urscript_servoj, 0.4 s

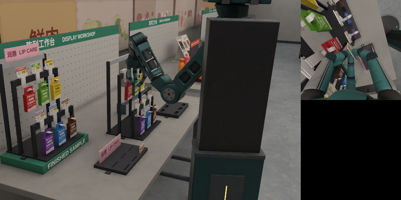R joints -64 30 115 -40 -107 -156, 349 353 290, 16 -2 -99, -96 -24 -15, 0, tips 0 -7 152, 10 6 153, -6 4 152. Torso joints 803. Base. Camera -1119 249 700, 95 2 -32, 3 -100 3
servoj([-1.1238, 0.5289, 2.0145, -0.6922, -1.8705, -2.7242])
rq_move(255)
set_thumb([0.000, -0.007, 0.152])
set_index([0.010, 0.006, 0.153])
set_middle([-0.006, 0.004, 0.152])
set_torso([0.803])
set_base([0.000, 0.000, 0.0000])

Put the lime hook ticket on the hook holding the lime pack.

servoj([-0.9887, 0.7706, 1.8488, -0.6067, -1.8930, -2.8402])
set_thumb([0.000, 0.003, 0.146])
set_index([-0.006, -0.004, 0.144])
set_middle([0.006, -0.003, 0.144])
set_base([0.000, 0.000, 0.0002])
